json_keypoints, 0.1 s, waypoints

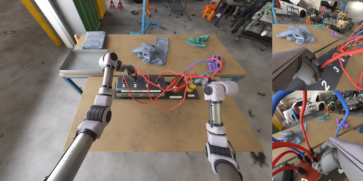R 619 -372 173, 33 64 -70, 77 -60 -19, 3, tips 15 33 124, 21 57 125, 5 45 63, -12 43 56, -28 40 51. L 661 11 169, -46 -57 -68, -86 48 19, 6, tips 15 -31 124, 22 -60 125, 5 -45 63, -12 -43 56, -28 -40 51. Base. Head 0 59. Camera 228 0 697, 51 0 -86, 0 -100 0
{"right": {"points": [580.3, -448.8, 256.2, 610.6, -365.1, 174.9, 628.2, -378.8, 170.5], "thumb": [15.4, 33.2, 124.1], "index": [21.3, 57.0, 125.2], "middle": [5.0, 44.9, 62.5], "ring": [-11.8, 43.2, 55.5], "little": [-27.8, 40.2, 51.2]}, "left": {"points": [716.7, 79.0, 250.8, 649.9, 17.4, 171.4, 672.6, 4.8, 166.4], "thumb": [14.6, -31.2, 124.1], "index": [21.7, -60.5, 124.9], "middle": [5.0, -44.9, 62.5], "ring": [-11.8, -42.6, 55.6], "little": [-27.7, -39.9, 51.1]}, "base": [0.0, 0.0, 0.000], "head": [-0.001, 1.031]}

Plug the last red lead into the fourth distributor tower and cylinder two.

{"right": {"points": [581.0, -445.4, 249.7, 611.7, -363.9, 166.6, 627.1, -376.0, 162.8], "thumb": [20.4, 64.2, 109.1], "index": [19.3, 28.0, 109.2], "middle": [5.0, 44.7, 63.0], "ring": [-11.6, 43.3, 55.5], "little": [-27.3, 39.4, 51.1]}, "left": {"points": [714.8, 79.0, 242.8, 650.6, 15.9, 162.8, 667.8, 6.4, 159.0], "thumb": [20.6, -63.2, 110.1], "index": [19.6, -32.5, 109.8], "ring": [-11.6, -42.6, 55.5], "little": [-27.5, -40.0, 51.0]}, "base": [0.7, 0.6, 0.000], "head": [0.003, 1.030]}
